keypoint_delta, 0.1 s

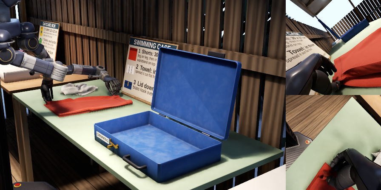R -616 681 2245, 25 90 -35, -52 43 73, 24, tips 15 27 125, 21 66 125, 4 67 125, -13 67 121, -27 69 109. L -204 677 2376, 32 83 -46, -48 56 68, 24, tips 15 -27 124, 21 -67 125, 4 -66 125, -12 -66 122, -27 -69 109. Base. Camera 716, 0 28 96, 100 1 0

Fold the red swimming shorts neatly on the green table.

R493500510502499497497503503t500500500i500500500m500501500r500500500l500500500 L493499511498503503502498497t500500500i500500500m500500500r500500500l500500500 B500500500
